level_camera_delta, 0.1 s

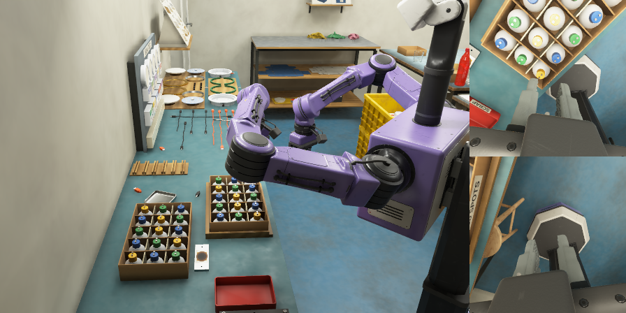R 236 636 1235, 0 100 0, 75 0 66, 27. L 56 566 1101, 0 100 0, 83 0 56, 27. Base. Camera 778, 0 44 90, 100 -1 0

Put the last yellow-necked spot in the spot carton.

done
